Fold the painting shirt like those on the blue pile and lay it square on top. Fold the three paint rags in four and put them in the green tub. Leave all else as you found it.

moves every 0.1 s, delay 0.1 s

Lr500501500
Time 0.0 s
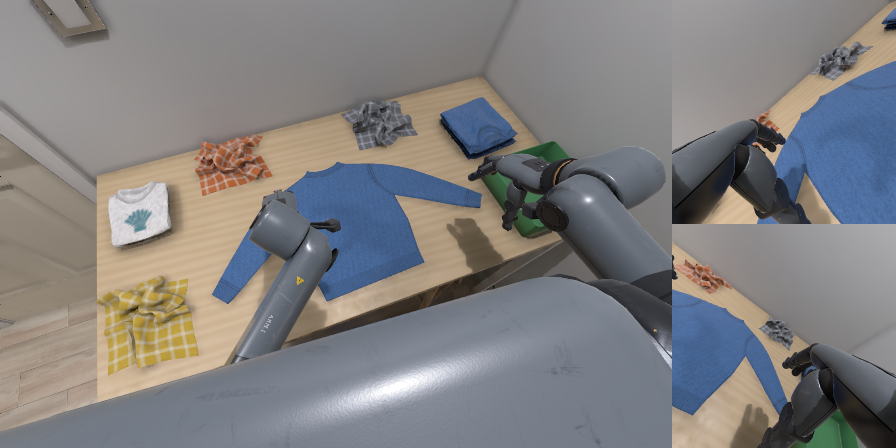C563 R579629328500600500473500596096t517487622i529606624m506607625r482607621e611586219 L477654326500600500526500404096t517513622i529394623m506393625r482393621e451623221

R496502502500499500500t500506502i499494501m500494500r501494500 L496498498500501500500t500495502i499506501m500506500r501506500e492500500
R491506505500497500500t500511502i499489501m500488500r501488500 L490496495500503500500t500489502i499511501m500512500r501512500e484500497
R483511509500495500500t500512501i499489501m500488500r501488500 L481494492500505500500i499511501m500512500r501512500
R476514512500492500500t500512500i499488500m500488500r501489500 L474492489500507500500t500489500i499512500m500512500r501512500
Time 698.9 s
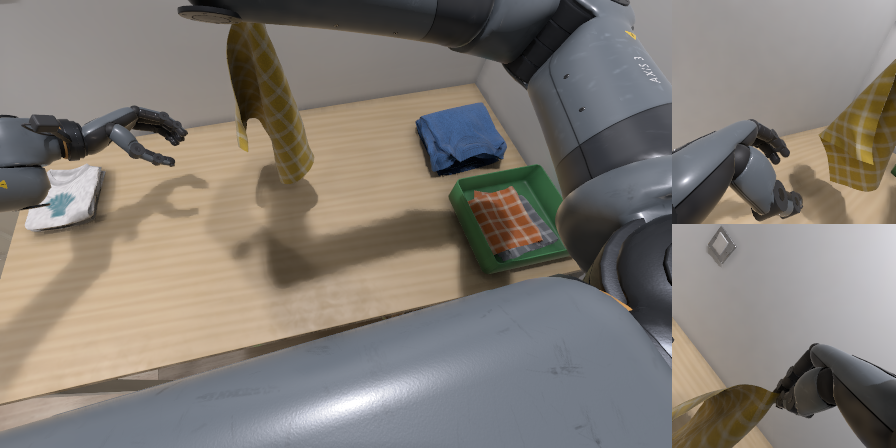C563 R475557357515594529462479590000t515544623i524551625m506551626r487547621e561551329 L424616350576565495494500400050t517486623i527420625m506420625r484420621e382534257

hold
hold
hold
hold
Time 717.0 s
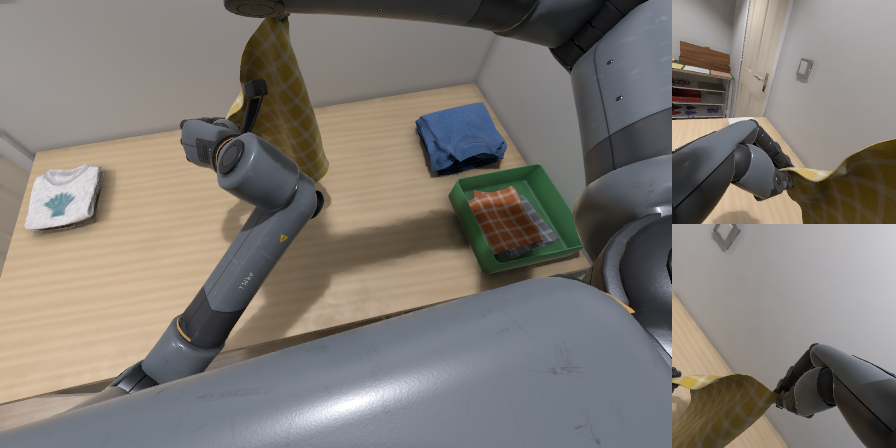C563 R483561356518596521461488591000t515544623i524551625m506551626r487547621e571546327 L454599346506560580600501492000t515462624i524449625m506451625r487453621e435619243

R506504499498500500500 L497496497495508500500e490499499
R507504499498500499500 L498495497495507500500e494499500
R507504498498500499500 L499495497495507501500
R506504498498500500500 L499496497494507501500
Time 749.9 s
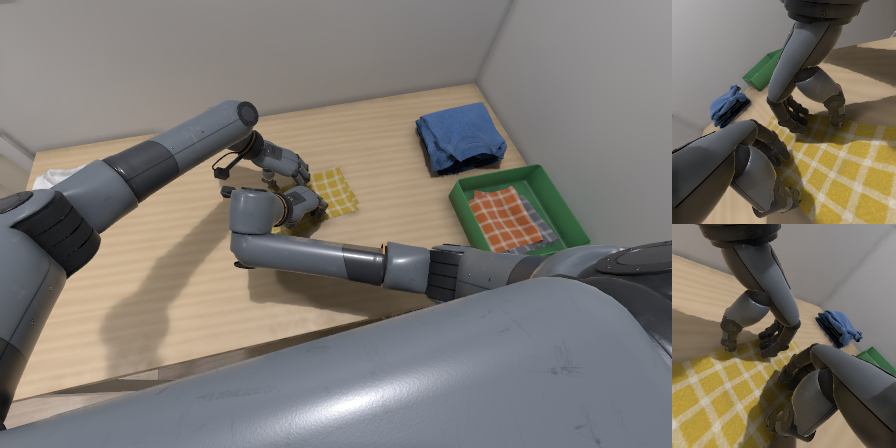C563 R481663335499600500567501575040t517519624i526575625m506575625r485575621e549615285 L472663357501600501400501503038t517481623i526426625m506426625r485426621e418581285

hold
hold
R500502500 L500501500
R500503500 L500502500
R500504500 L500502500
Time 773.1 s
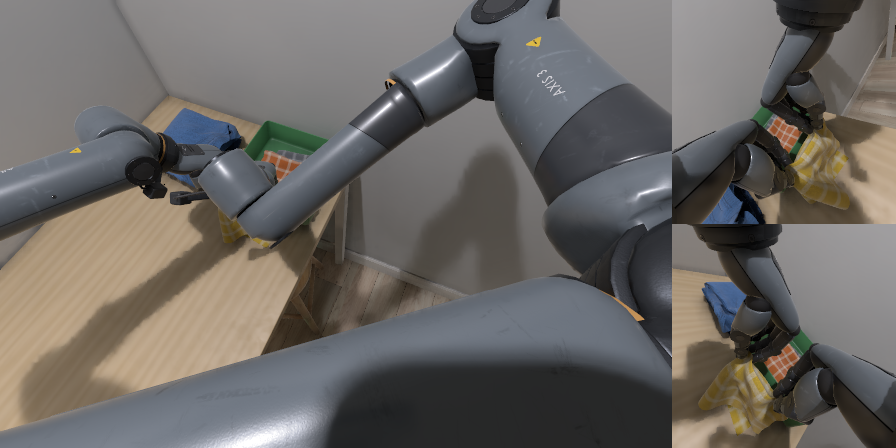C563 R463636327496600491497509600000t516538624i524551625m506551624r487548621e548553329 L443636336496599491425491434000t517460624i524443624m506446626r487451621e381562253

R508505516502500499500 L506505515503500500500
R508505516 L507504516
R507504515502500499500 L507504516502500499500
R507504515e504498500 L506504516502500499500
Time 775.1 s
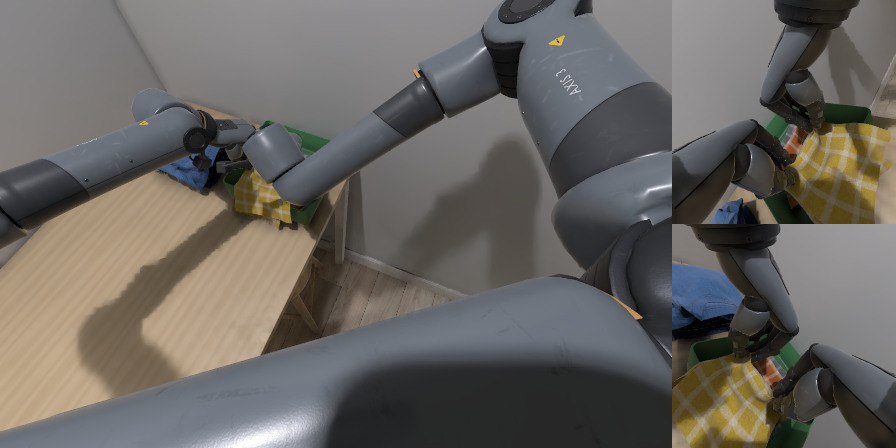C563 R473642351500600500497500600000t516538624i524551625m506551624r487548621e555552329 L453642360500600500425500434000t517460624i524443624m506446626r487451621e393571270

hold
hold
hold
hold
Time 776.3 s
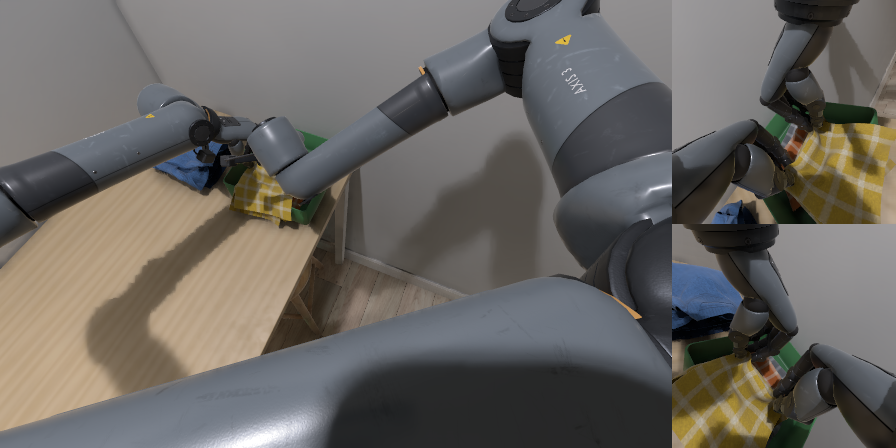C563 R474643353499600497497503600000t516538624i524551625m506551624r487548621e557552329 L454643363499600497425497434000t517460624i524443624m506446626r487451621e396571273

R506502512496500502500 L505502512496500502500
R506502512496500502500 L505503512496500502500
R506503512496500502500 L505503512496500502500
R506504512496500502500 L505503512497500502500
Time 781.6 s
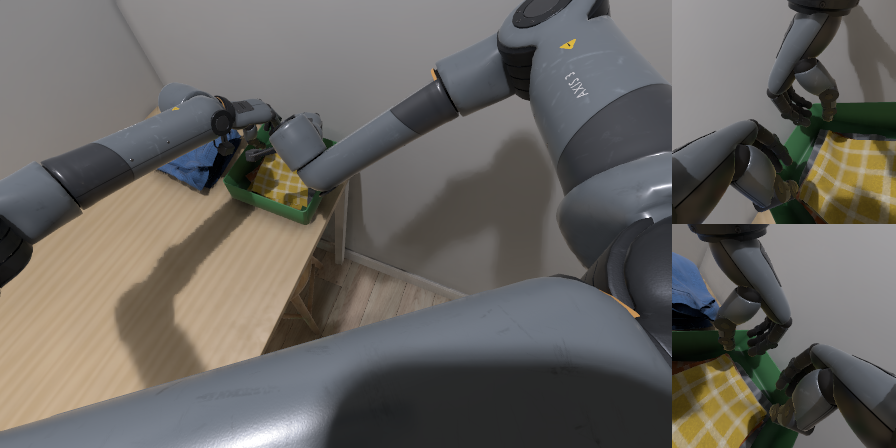C563 R484642368507599515497485599020t517528623i525565624m506565624r486566621e561552328 L461642379507599516426516435020t517472623i525435625m506434624r486435621e404575278

R502484490498500500500 L493483493498500500500
R501485490498500501500 L493485492498500500500
R500486489498500501500e505489500 L493486491498500501500
R500487488498500501500 L493487490498500501500
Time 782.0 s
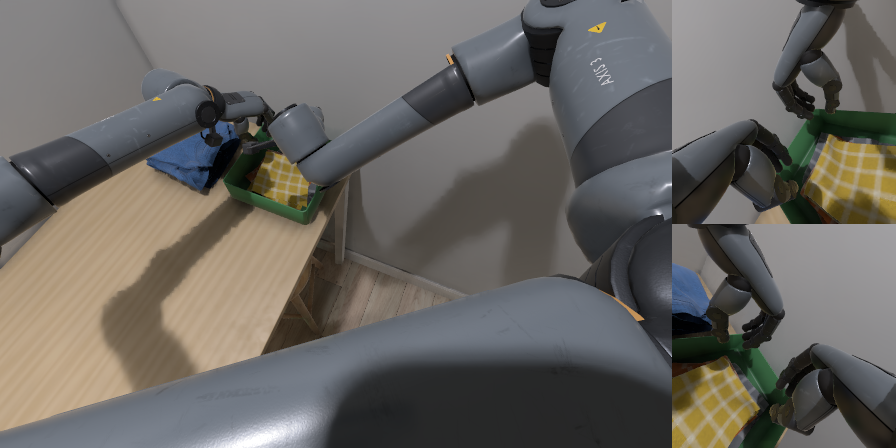C563 R485634363505599512497488599020t517528623i525565624m506565624r486566621e565547328 L458634375506599513426513434020t517472623i525435625m506434624r486435621e398571276

R499489486498500501500 L492488489498500501500
R497489485 L491489488498500501500
R496490484498501500500 L491490487498500501500
R496491483497500500500 L490491486497500500500
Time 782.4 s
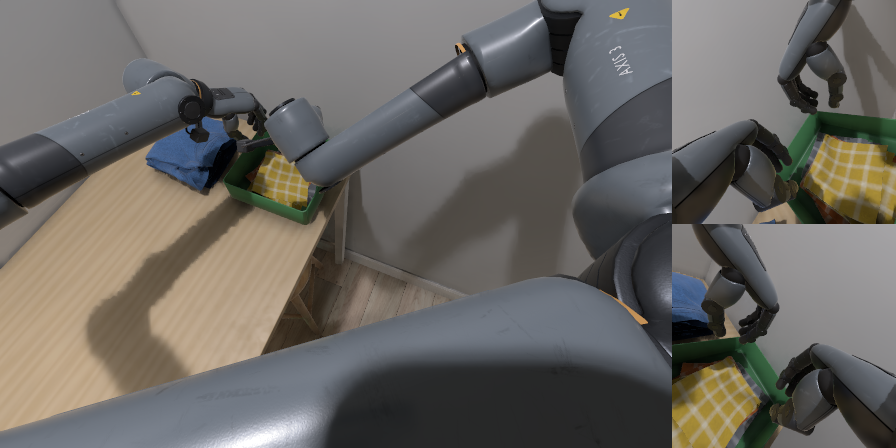C563 R484630358504599510497490599020t517528623i525565624m506565624r486566621e566545328 L455630371504599511426510434020t517472623i525435625m506434624r486435621e394568273

R495492483498500501500 L490492486497500500500
R495494485499500501500 L491493487
R496496488e497495501 L494495489499501501500
R497497491499500500500 L495497492
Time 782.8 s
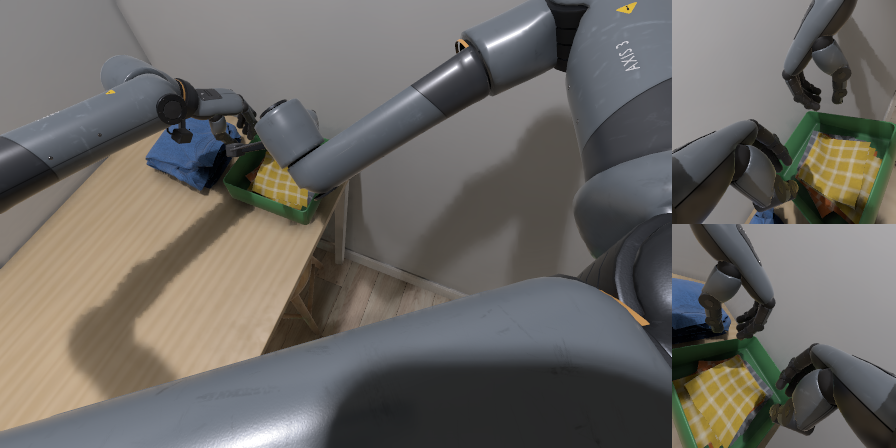C563 R482626350503600508497493600020t517528623i525565624m506565624r486566621e565543328 L450626364503600508426508433020t517472623i525435625m506434624r486435621e389565268

R498499495 L497499496499500500500
R500500498499500500500
hold
hold
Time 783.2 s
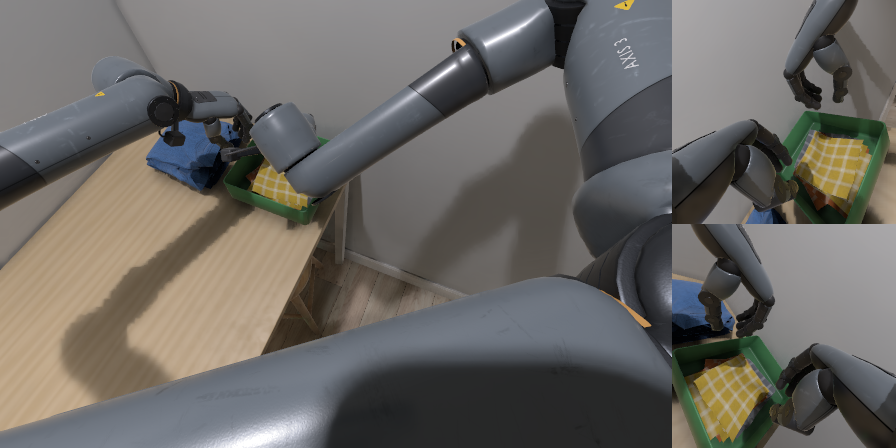C563 R482626348503600506497494600020t517528623i525565624m506565624r486566621e565543328 L449626363503600507426507434020t517472623i525435625m506434624r486435621e389565267

R500497498500499500500t500497500i500504500m500503500r500503500 L498497496500499500500t500503500i500496500m500497500r500497500
R500495495499498500500t500491500i501509500m500509500r499509500 L495493492499497501500t500509500i501491500m500491500r499491500
R500492492499497501500t500486500i501514500m500514500r499514500 L491489488498495501500t500514500i501486500m500487500r499490500
R501489489498496501500t500483500i502517500m500517500r499513500 L489485484498494500500t500517500i502483500m500486500r499486500
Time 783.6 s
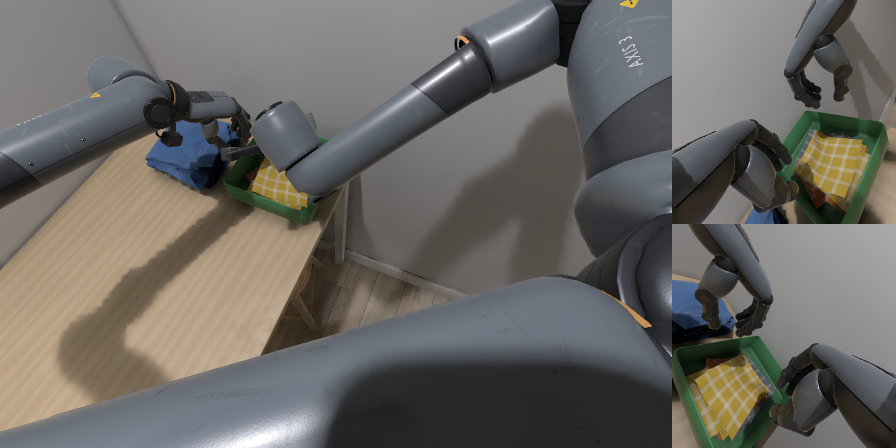C563 R482625347503600506495494600026t517526624i525568624m506568624r485569621e566542328 L448625361502600506427506432026t517474623i525432625m506431624r485431621e387564265

R502487487498495501500t500482500i502517500m500516500r499513500 L487484480498493501500t500517500i502483500m500484500r498483500
R502487486498495501500m500512500r499512500 L486484477498492501500t500512500m500488500r499487500
R502488485497494501500t500493500 L485484476497492501500t500507500r499492499
R501489485497494501500 L484486475497492501500
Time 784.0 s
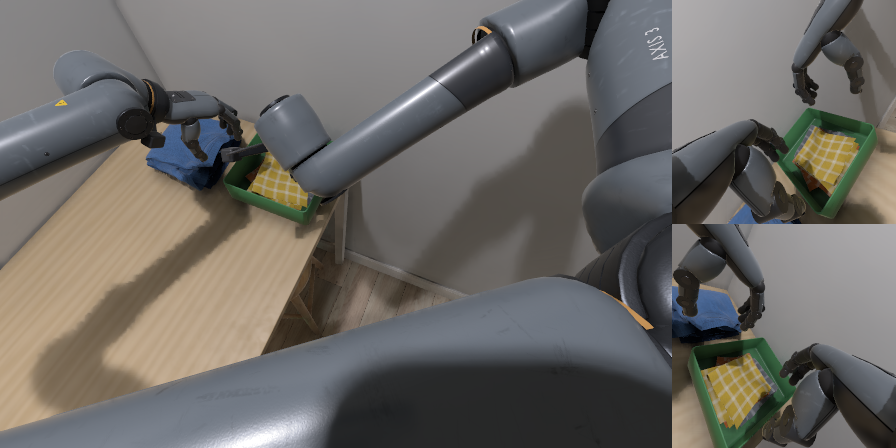C563 R482620342501600504489497599066t517506624i527588625m506588624r484586621e570539327 L443618353501600504434503425065t517494623i527412625m506413625r484413622e382559257

R501491486498495501500 L484489474497492500500
R502493485498495500500 L484491474498492500500r500499500
R502494485499495500500 L484493473499491500500
R502494485500496500500 L484493472499491500500
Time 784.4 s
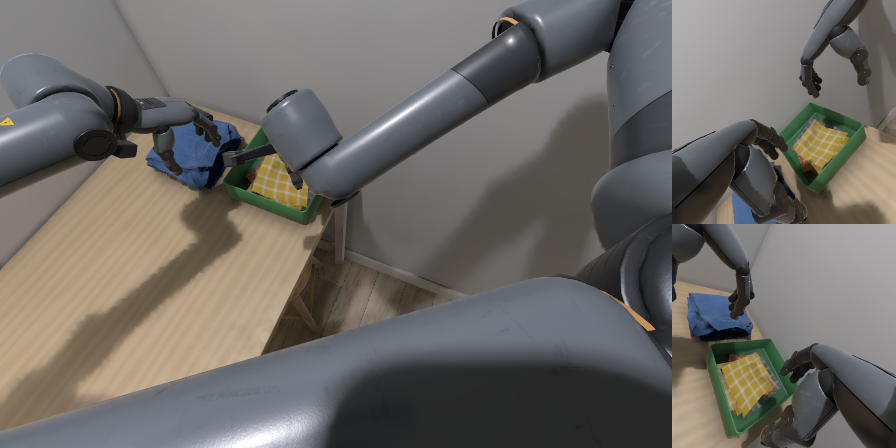C563 R483616336500600500480500598070t517503624i528590624m506590624r484590621e574537325 L436613342500600501444501417070t517497623i527410625m506410625r484410621e377553245

R503494485500496500500 L484494471499491500500
R503494485500496500500 L484495471500491500500
R502496485499496500500 L485495472500491500500
R501497485499496499500e510524499 L486496473499491500500
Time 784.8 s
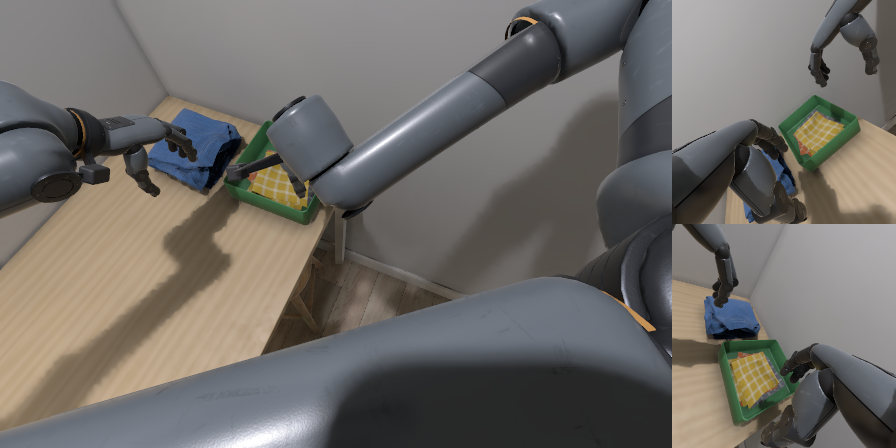C563 R484613329500600500474500597070t517503624i528590624m506590624r484590621e576536325 L429610330500600501456501410070t517497623i527410625m506410625r484410621e374545231

R499499487500496499500 L489497479499493500500
R498501491500497500500e511560496 L493498487
R498499494500497500500e511571492 L495499492500498500500
R504501498e510566486 L496501492499497500500
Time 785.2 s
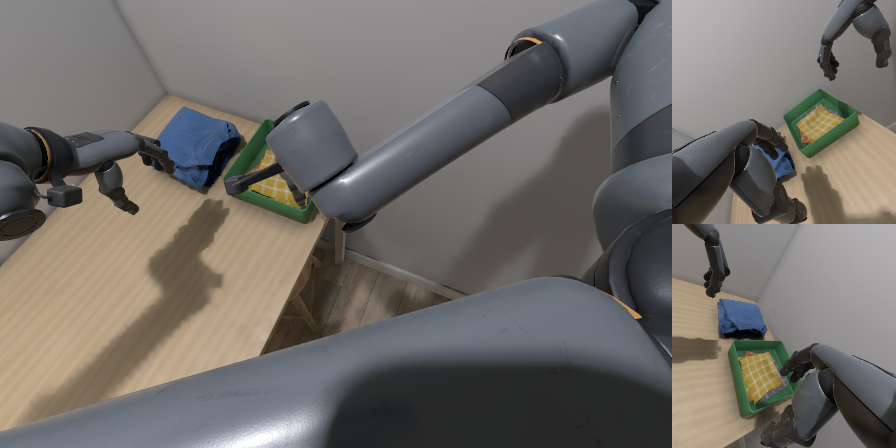C563 R484610324500600500468500595070t517503624i528590624m506590624r484590621e581556323 L424607320500600500465500406070t517497623i527410625m506410625r484410621e376535219

R505500498500501500500e505548486 L496499492
R503501496500501500500e502535489 L495499492500498500500
R500500495501499500500e499528491 L495500492500497500500e502497490
R500500496e499525490 L495499492500497500500e503501489
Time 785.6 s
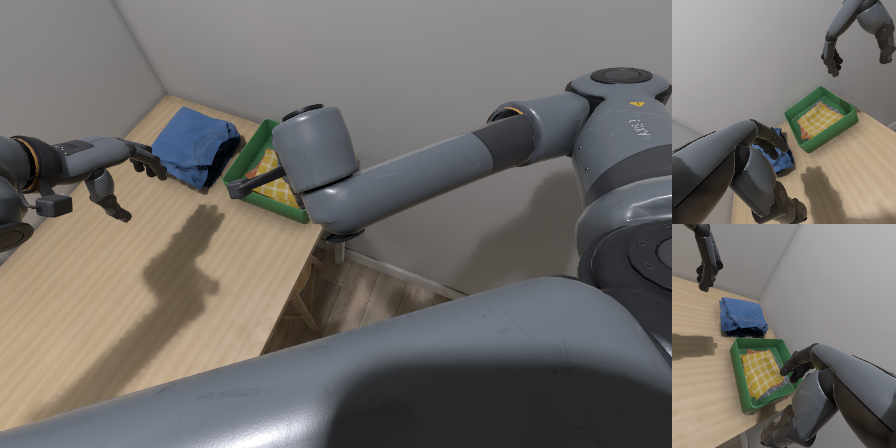C563 R485610323500600500468500595070t517503624i528590624m506590624r484590621e582573318 L421607317500600500469500405070t517497623i527410625m506410625r484410621e377532216

R501500496500499499500e498524490 L495499491500498500500e503499488
R500500495500498500500e497524489 L495499491500498500500e504494489
R499500494500498500500e496524489 L499501492e502502491
R500500494e495524488 L500501492500499500500e497523487
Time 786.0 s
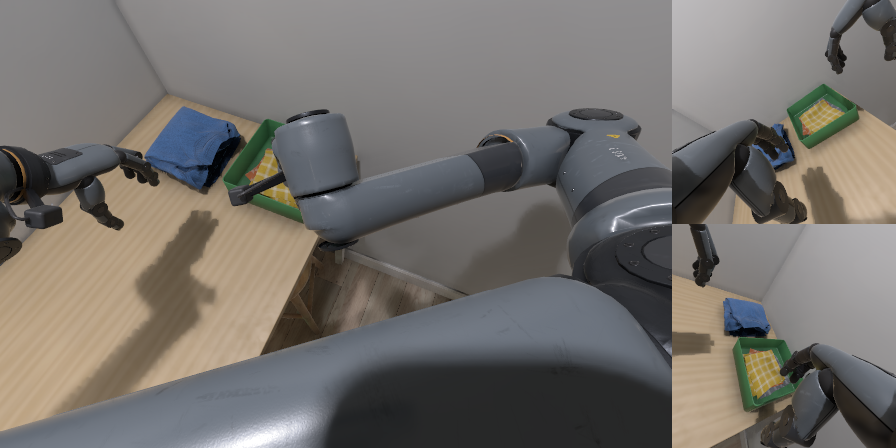C563 R485610321500600500466500594070t517503624i528590624m506590624r484590621e581583313 L420607313500600500472500404070t517497623i527410625m506410625r484410621e378531211

R501500496500499500500e495523487 L493499491500497500500e497528480
R501500496e496523486 L489498490500495501500e502506482
R502500496e495521486 L493499490e505486490
R502500496500499499500e495517487 L498499491500498500500e506482494
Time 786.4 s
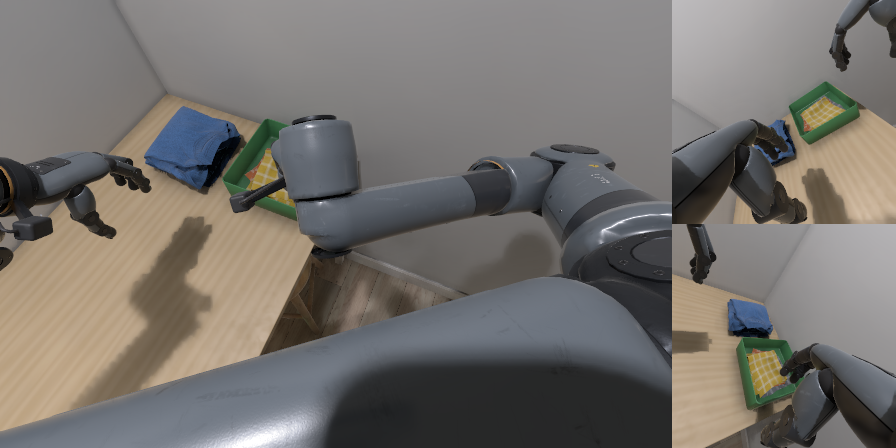C563 R486609319499600500465500594070t517503624i528590624m506590624r484590621e580593307 L418607309499600500477500403070t517497623i527410625m506410625r484410621e379535204

R502501497e495514489 L497500492500498500500e505485493
R500500497e496512490 L496500493499498500500e506488494
R500500497e498508494 L497501495e503493497
hold
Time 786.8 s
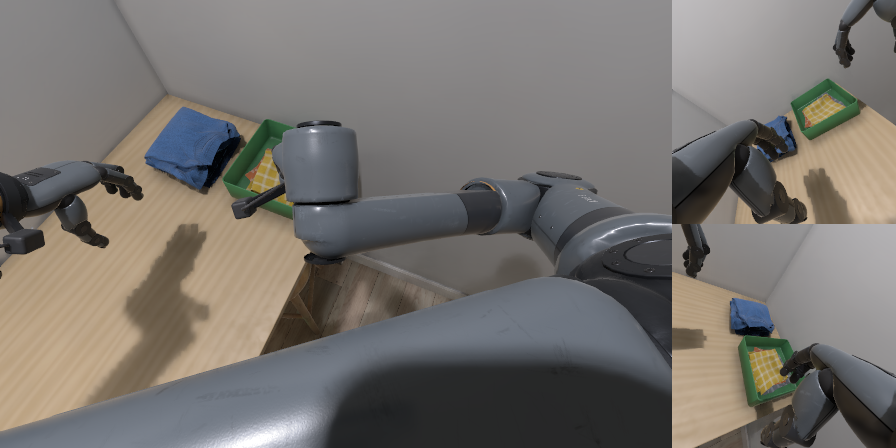C563 R486609318500600500464500593070t517503624i528590624m506590624r484590621e578598303 L416607306500600500479500402070t517497623i527410625m506410625r484410621e381531202

hold
hold
hold
hold
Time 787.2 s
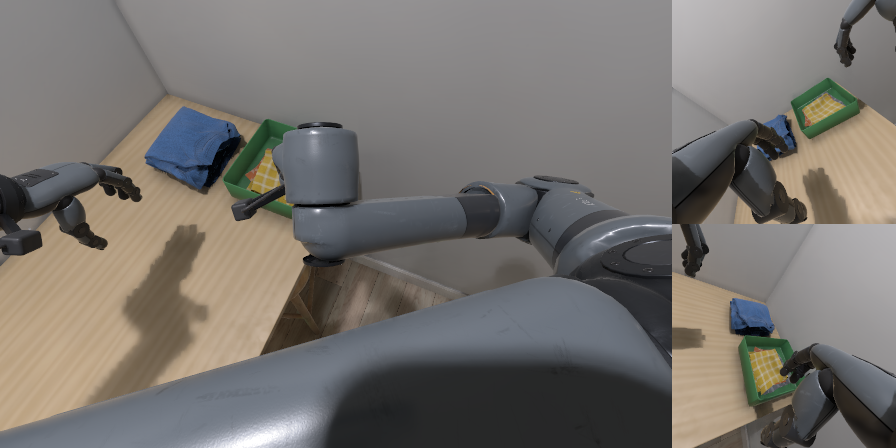C563 R486609318500600500464500593070t517503624i528590624m506590624r484590621e578598303 L416607306500600500479500402070t517497623i527410625m506410625r484410621e381531202

hold
hold
hold
hold
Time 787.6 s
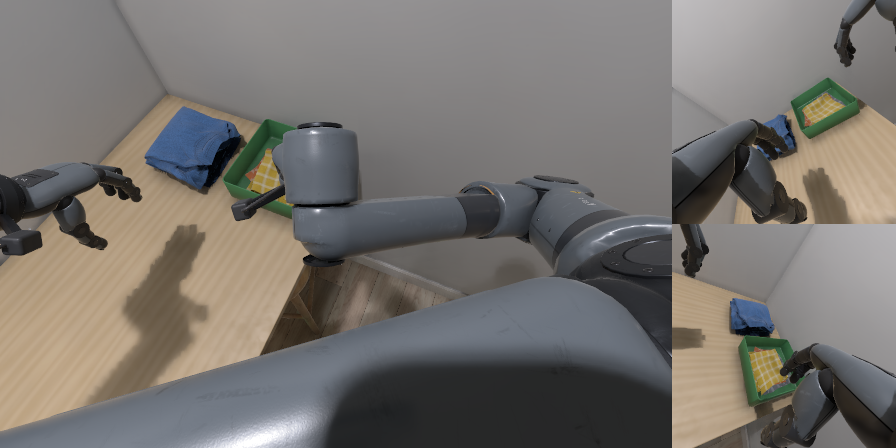C563 R486609318500600500464500593070t517503624i528590624m506590624r484590621e578598303 L416607306500600500479500402070t517497623i527410625m506410625r484410621e381531202

hold
hold
hold
hold
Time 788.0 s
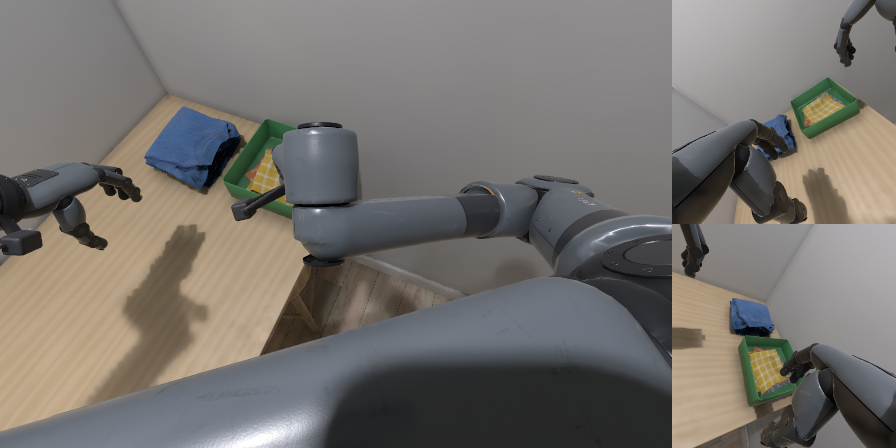C563 R486609318500600500464500593070t517503624i528590624m506590624r484590621e578598303 L416607306500600500479500402070t517497623i527410625m506410625r484410621e381531202

done
